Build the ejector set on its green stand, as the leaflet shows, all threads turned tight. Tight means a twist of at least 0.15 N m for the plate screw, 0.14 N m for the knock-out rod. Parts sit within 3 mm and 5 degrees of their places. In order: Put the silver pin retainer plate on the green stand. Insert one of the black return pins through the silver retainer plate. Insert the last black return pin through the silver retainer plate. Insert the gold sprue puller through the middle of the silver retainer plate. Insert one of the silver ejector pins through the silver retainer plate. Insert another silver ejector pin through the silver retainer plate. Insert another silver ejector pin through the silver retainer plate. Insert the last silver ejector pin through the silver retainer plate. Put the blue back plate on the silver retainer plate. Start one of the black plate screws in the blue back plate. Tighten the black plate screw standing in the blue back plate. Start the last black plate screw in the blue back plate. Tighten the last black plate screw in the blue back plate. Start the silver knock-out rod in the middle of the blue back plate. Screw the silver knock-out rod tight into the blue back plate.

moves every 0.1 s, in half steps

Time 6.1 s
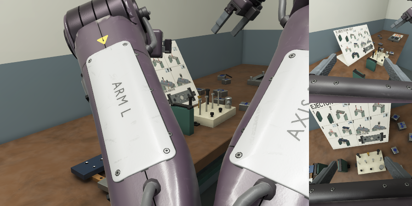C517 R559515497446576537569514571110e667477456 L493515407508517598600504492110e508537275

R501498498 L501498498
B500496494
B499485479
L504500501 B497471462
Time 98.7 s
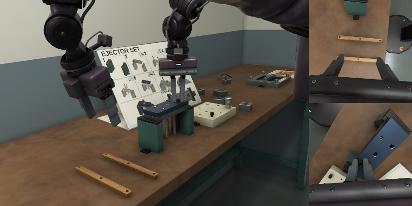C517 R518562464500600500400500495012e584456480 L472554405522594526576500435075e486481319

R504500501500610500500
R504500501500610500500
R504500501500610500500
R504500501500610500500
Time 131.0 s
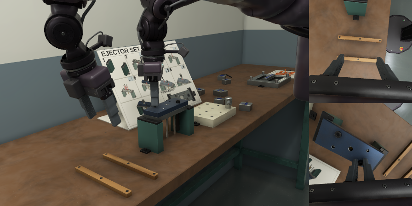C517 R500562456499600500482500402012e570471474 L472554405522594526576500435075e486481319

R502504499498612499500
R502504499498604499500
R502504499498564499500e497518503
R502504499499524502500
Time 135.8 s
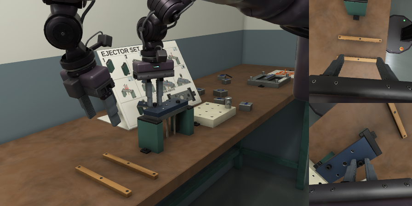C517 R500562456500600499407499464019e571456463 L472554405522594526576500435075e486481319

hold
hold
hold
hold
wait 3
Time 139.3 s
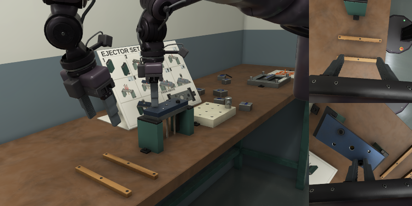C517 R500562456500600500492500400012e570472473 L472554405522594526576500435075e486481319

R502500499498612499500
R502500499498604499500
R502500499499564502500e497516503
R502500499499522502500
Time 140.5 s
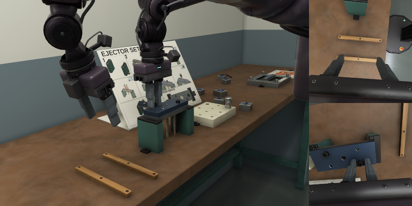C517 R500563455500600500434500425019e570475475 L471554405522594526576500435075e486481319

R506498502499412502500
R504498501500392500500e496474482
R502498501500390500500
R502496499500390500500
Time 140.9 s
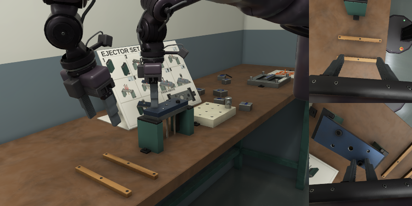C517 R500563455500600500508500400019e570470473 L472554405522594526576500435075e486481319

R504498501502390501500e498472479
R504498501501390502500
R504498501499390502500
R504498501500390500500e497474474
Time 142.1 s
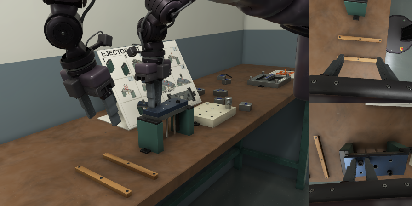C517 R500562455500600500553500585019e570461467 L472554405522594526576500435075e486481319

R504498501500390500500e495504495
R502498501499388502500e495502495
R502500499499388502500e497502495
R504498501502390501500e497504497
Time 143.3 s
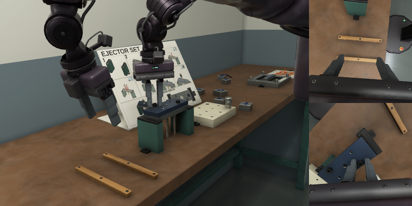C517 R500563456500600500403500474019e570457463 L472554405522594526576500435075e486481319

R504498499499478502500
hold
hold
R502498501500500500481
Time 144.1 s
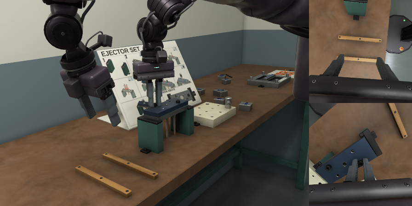C517 R500562456500600500407499464012e571457463 L472554405522594526576500435075e486481319

hold
R504500499500508500500
R502500499500548500500
R502500499500588500500
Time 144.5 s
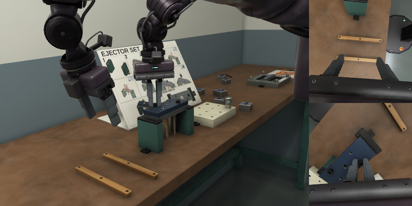C517 R500562456500600500401500488012e571458464 L472554405522594526576500435075e486481319

R502500499498606499500
R504500499498610499500
R504500499500610500500
R504500499500610500500
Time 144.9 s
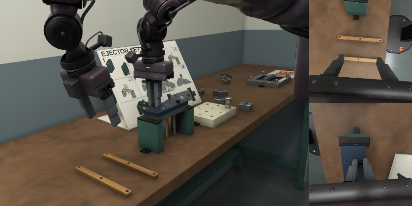C517 R500562456500600500424500565012e570464469 L471554405522594526576500435075e486481319

R504500499500610500500
R504500499499612502500
R504500499499610502500
R504500499498610499500e495524505
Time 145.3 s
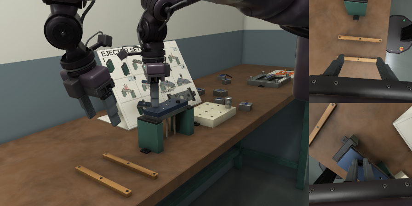C517 R500562456499600500498500600012e570470473 L472554405522594526576500435075e486481319

R504500499498610499500e492514498
R504500499500610500500e495508497
R504500499500610500500e495504495
R504500499498610499500e493504494
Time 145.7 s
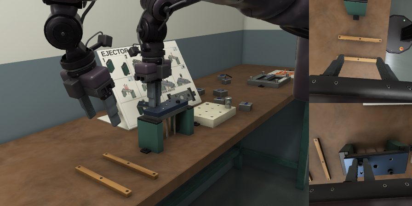C517 R500563456499600500573500569012e570472474 L472554405522594526576500435075e486481319

R504500499498610499500e493502494
R504500499500612500500e493504494
R504500499500610500500e495508497
R504500499500610500500e495508497
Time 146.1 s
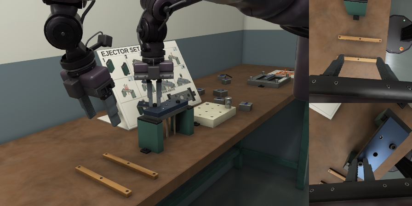C517 R500563456499600500600501492012e570472474 L472554405522594526576500435075e486481319

R504500499498612499500e493504494
R502500499498610499500e495504495
R502500499500610500500e495504495
R502500499500610500500e495502495
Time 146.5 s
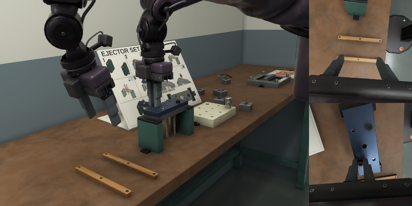C517 R500563456499600500560501420012e570472474 L472554405522594526576500435075e486481319

R502500499498610499500e495502495
R502500499498610499500e495504495
R502500499500612500500e497504497
R502500499500612500500e496510499
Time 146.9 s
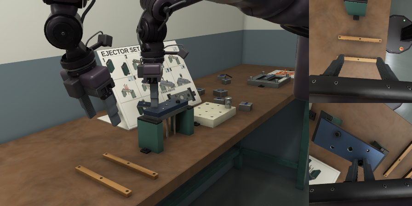C517 R500563456500600500481500402012e570472473 L472554405522594526576500435075e486481319

R502500499498610499500
R502500499498602499500
R504500499499564502500
R504500499499522502500
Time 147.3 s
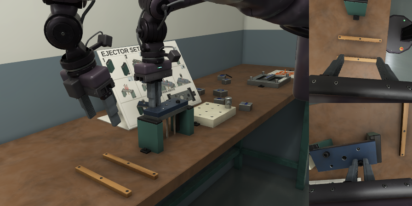C517 R500563456499600500429500429012e570476475 L472554405522594526576500435075e486481319

hold
hold
R502500499500500500510
R502500499500500500507
hold
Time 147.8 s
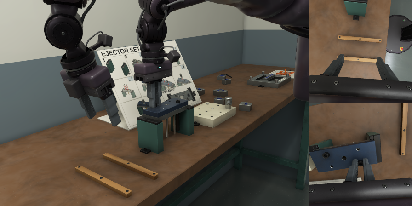C517 R500563456499600500429500430012e570476475 L472554405522594526576500435075e486481319

hold
hold
hold
R506498502500476500500e498490493
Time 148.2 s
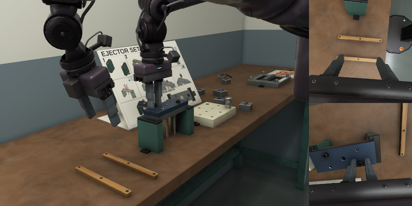C517 R500563455500600500431500428019e570476475 L471554405522594526576500435075e486481319

R506498502500430500500
R504496501500400500500
R502498501500392500500e496474482
R502498499500390500500
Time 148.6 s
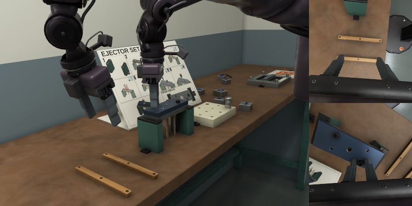C517 R500563456500600500497500400019e570471473 L472554405522594526576500435075e486481319

R504498499499390502500
R504498501499390502500e499474481
R503498503500390500500
R502498501502390501500
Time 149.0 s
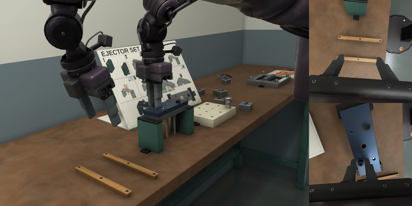C517 R500563456500600500565500424019e570465469 L472554405522594526576500435075e486481319

R502498499499390502500
R504498499500390500500
R504498501500390500500e494498490
R504500501499390502500e496506499
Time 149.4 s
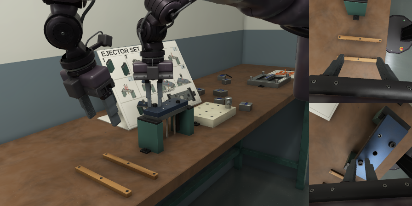C517 R500563455500600500600500507019e570461466 L472554405522594526576500435075e486481319

R504500501499390502500e498506501
R504498501502390501500e495504497
R504498501502390501500e495506497
R504500499500388500500e495504495
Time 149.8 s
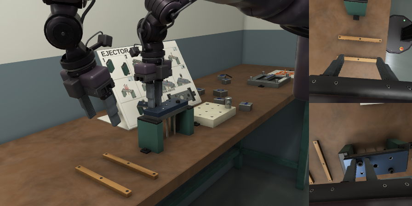C517 R500563456500600500569500572019e570461467 L472554405522594526576500435075e486481319

R502498499500390500500e497502495
R502498501499390502500e497502497
R504498501499390502500e494506498
R504498501500390500500e495504497
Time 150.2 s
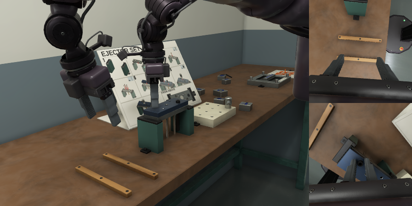C517 R500563456499600500482500598019e571461467 L472554405522594526576500435075e486481319

R504498501500390500500e495506497
R504500501500390500500e495504495
R504500499500390500500e497504497
R502498499499388502500e497504497
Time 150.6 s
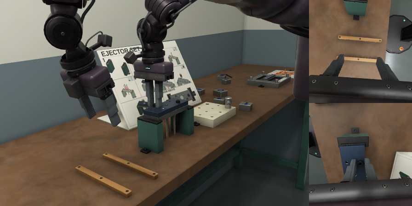C517 R500563456500600500415500553019e570461466 L471554405522594526576500435075e486481319

R502498501499388502500e497504497
R504498501502390501500
R504498501502390501500
R504498499500414500500e495490482
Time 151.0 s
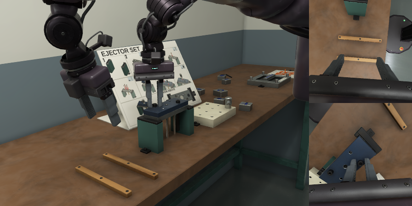C517 R500563456500600500403500474019e570458464 L472554405522594526576500435075e486481319

R504498501500460500500
R504500501
hold
hold
R502498499500500500481
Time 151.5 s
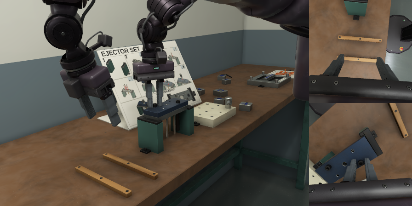C517 R500563456500600500406500465019e570457463 L472554405522594526576500435075e486481319

hold
hold
hold
hold
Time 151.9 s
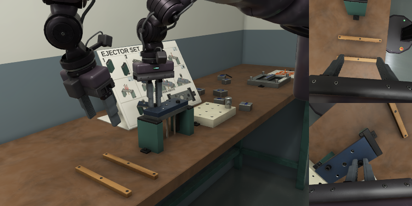C517 R500563456500600500406500465012e570457463 L472554405522594526576500435075e486481319

hold
R504498501499524502500
R504498501499570502500
R504500501498600499500
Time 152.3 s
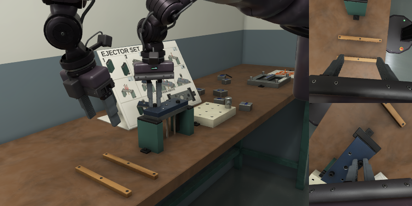C517 R500563456499600500400499498012e571459465 L471554405522594526576500435075e486481319

R504500501498610499500
R504500501500610500500
R504500501500610500500
R504500501500610500500
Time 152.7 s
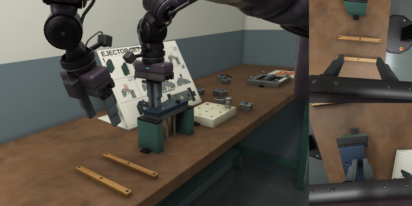C517 R500563456500600500432500573012e570465470 L472554405522594526576500435075e486481319

R502500501500610500500
R502500501500610500500
R504500501500610500500
R504500501500610500500e498512501
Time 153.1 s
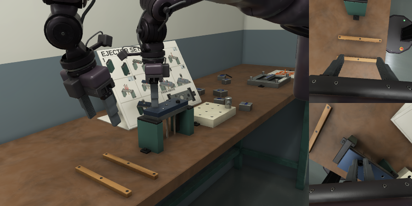C517 R500563456500600500509500600012e570472474 L472554405522594526576500435075e486481319

R504500501500610500500e497504497
R504500501500610500500e497506497
R504500501500610500500e495502495
R504500501500610500500e495502495
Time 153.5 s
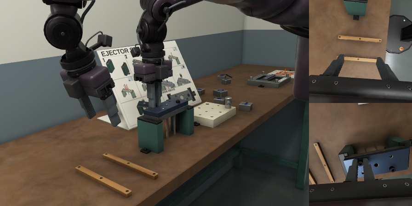C517 R500563456500600500580500560012e570472474 L472554405522594526576500435075e486481319

R504500501500610500500e497504497
R504500501500610500500e495502495
R504500501500610500500e495504495
R504500501500610500500e495504495
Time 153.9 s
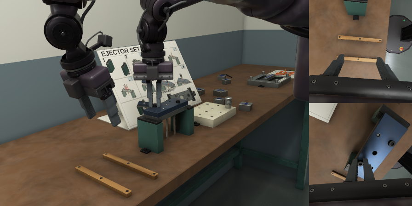C517 R500563456499600500598501481012e570472474 L472554405522594526576500435075e486481319

R504500501500610500500e495502495
R504500501500610500500e493504494
R504500501498610499500e493504494
R504500501498612499500e495502495
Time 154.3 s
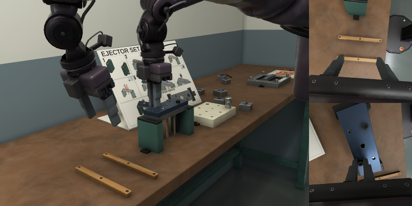C517 R500563456499600499552500415012e570472474 L472554405522594526576500435075e486481319

R504500501500612500500e494500492
R504500501500610500500e493506494
R504500501500610500500e495508497
R504500501500610500500e494512498
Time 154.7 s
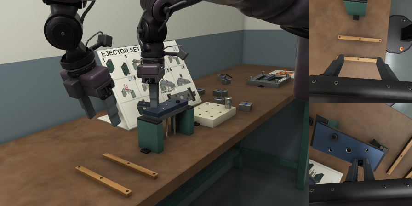C517 R500563456499600500471500404012e570473474 L472554405522594526576500435075e486481319

R504500501498610499500
R504500501498586499500
R504500501500542500500
hold
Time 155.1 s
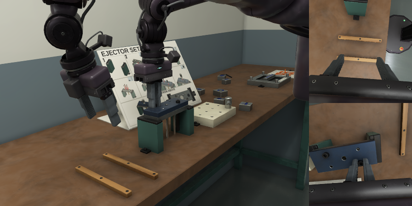C517 R500563456499600500429499430012e570476475 L472554405522594526576500435075e486481319

R504500501500500500500
hold
R504500501500500500510
R504500501500500500507
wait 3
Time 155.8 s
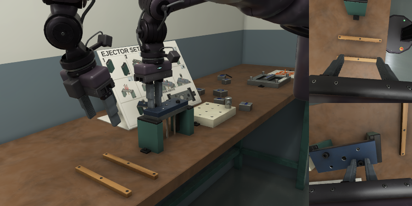C517 R500563456499600500429499430019e570476475 L472554405522594526576500435075e486481319

hold
R504498501500474500500
R504498501500430500500e495482486
R502498499499400502500
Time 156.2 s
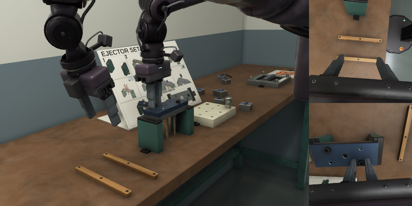C517 R500563456500600500440500420019e570474475 L472554405522594526576500435075e486481319

R503498497499392502500
R504498499500392500500e495474480
R504498499502390501500
R502498501501390502500
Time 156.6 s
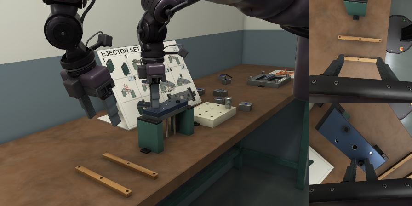C517 R500563456500600500528500404019e570468472 L472554405522594526576500435075e486481319

R502498499500390500500e496474476
R504498501500390500500
R504498501500390500500
R504498499500392500500
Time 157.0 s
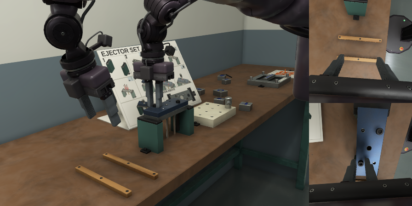C517 R500563456500600500585500447019e570462467 L472554405522594526576500435075e486481319

R502498499499392502500e496496491
R504498501499390502500e498506501
R504500501499390502500e496506499
R504500501502390501500e495506497
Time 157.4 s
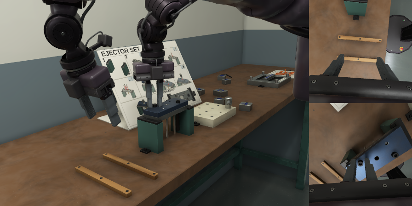C517 R500563456500600499593501537019e571461467 L472554405522594526576500435075e486481319

R504498499502390501500e495504497
R502498499500390500500e497504497
R502498499500390500500e497506497
R504498499500390500500e497506497
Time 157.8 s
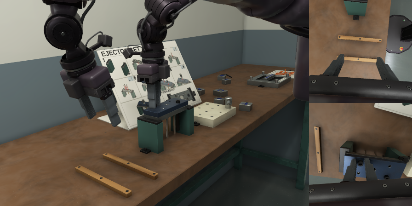C517 R500563456500600500535500594019e570461466 L472554405522594526576500435075e486481319

R504498501499390502500e497502497
R504498501499392502500e497502497
R504498501500392500500e495502495
R502498499500390500500e495504497
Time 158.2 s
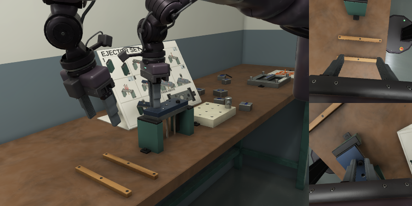C517 R500563456500600500455500589019e570460466 L472554405522594526576500435075e486481319

R502498499500390500500e495506497
R504500499500414500500
R504498501500458500500
hold
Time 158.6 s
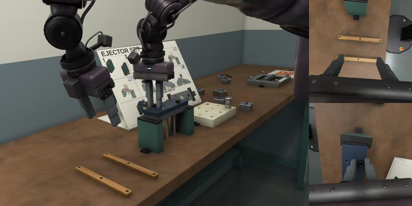C517 R500563456500600500413500549019e570460465 L471554405522594526576500435075e486481319

hold
hold
R504500499499500502481
hold
hold
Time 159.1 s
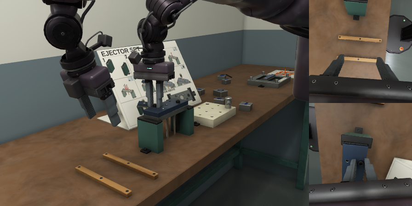C517 R500563455499600500412500548019e571460466 L472554405522594526576500435075e486481319

R502498501
hold
hold
R504498499500526500500
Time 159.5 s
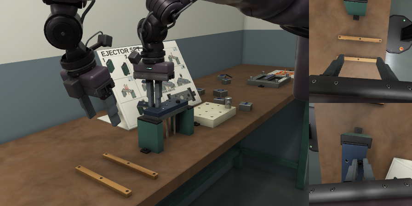C517 R500563456499600500412499548012e571460466 L472554405522594526576500435075e486481319

R504498499500570500500
R504498499500600500500
R504498499498608499500
R504498499498610499500
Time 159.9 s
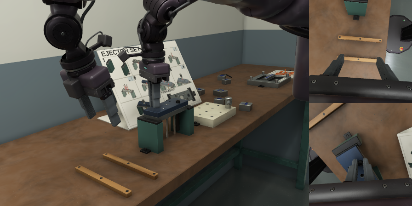C517 R500563456499600500469500595012e570465470 L471554405522594526576500435075e486481319

R504498499498610499500
R504498499498610499500
R504498499500610500500
R504498499500610500500e494518500
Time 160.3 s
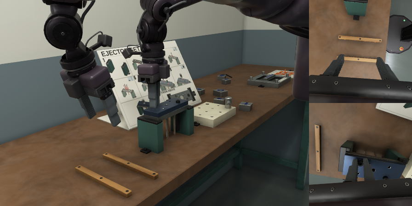C517 R500563456499600500541500591012e570472474 L471554405522594526576500435075e486481319

R504498499498608499500e493504494
R504498499498608499500e495506497
R504498499500610500500e497504497
R504498499500610500500e495502495
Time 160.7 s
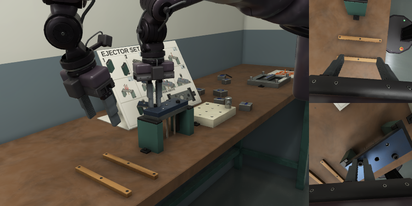C517 R500563456499600500598501522012e570472474 L472554405522594526576500435075e486481319

R504500499500610500500e495504495
R504500499500610500500e495504495
R504500499498610499500e495502495
R502500499498610499500e495504495
